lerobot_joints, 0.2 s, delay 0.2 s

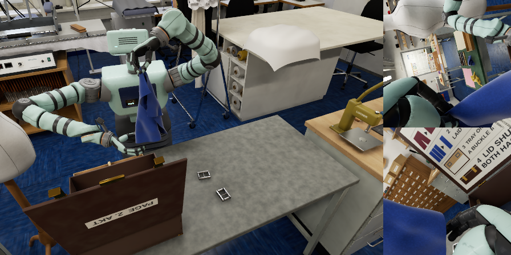R joints 93 74 -87 120 140 5 64, 495 -29 311, -11 99 4, 91 12 -41, 46, tips 12 10 104, 18 68 106, 3 69 105. L joints 127 50 -56 69 138 -80 -42, 531 8 612, 75 -25 -61, 30 95 -1, 0, tips 13 -38 103, 18 -43 106, 4 -38 103. Torso joints 224. Base. Camera 1261 -24 935, -77 20 -61, 27 96 -2
{"right_j1.pos": 93.4, "right_j2.pos": 73.6, "right_j3.pos": -87.2, "right_j4.pos": 120.4, "right_j5.pos": 139.5, "right_j6.pos": 5.0, "right_j7.pos": 63.8, "right_grip.pos": 57, "right_thumb_x.pos": 12.1, "right_thumb_y.pos": 9.8, "right_thumb_z.pos": 104.4, "right_index_x.pos": 17.6, "right_index_y.pos": 68.4, "right_index_z.pos": 105.5, "right_middle_x.pos": 3.3, "right_middle_y.pos": 68.7, "right_middle_z.pos": 105.2, "left_j1.pos": 126.8, "left_j2.pos": 50.3, "left_j3.pos": -56.2, "left_j4.pos": 68.7, "left_j5.pos": 137.6, "left_j6.pos": -80.0, "left_j7.pos": -41.8, "left_grip.pos": 0, "left_thumb_x.pos": 12.8, "left_thumb_y.pos": -38.0, "left_thumb_z.pos": 103.4, "left_index_x.pos": 18.4, "left_index_y.pos": -43.4, "left_index_z.pos": 105.8, "left_middle_x.pos": 3.9, "left_middle_y.pos": -38.3, "left_middle_z.pos": 103.5, "t1.pos": 224.3, "forward.pos": 0.0, "left.pos": 0.0, "turn_left.pos": 0.0}

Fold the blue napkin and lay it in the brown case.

{"right_j1.pos": 96.2, "right_j2.pos": 72.5, "right_j3.pos": -90.1, "right_j4.pos": 120.6, "right_j5.pos": 140.0, "right_j6.pos": 7.1, "right_j7.pos": 63.1, "right_grip.pos": 57, "right_thumb_x.pos": 12.3, "right_thumb_y.pos": 9.6, "right_thumb_z.pos": 104.4, "right_index_x.pos": 17.6, "right_index_y.pos": 68.2, "right_index_z.pos": 105.5, "right_middle_x.pos": 3.3, "right_middle_y.pos": 68.8, "right_middle_z.pos": 105.2, "left_j1.pos": 126.8, "left_j2.pos": 50.3, "left_j3.pos": -56.1, "left_j4.pos": 68.8, "left_j5.pos": 137.6, "left_j6.pos": -79.9, "left_j7.pos": -41.7, "left_grip.pos": 0, "left_thumb_x.pos": 18.1, "left_thumb_y.pos": -70.6, "left_thumb_z.pos": 81.9, "left_index_x.pos": 14.6, "left_index_y.pos": -16.7, "left_index_z.pos": 90.0, "left_middle_x.pos": 4.1, "left_middle_y.pos": -29.8, "left_middle_z.pos": 98.4, "t1.pos": 224.3, "forward.pos": 0.0, "left.pos": -0.1, "turn_left.pos": 0.0}
